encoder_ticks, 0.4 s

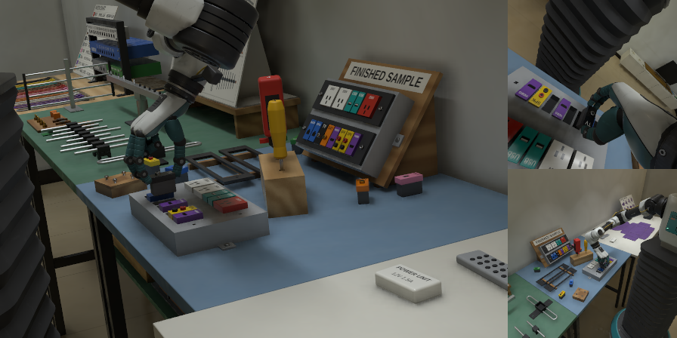R joints -16 58 113 92 -88 -92, 249 -341 94, 0 0 -100, -34 94 0, 40, tips 15 20 124, 23 75 126, 7 75 125, -10 43 56, -22 42 51. Torso joints 443. Base. Camera -1195 -470 455, 97 -2 -25, -5 -99 -10
1870,2708,3339,3090,1044,1003,40,15,20,124,23,75,126,7,75,125,-10,43,56,-22,42,51,443,0,0,2048

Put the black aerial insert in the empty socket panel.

1872,2697,3333,3081,1039,999,25,16,36,121,23,66,124,6,66,123,-10,44,55,-21,41,52,443,0,0,2048
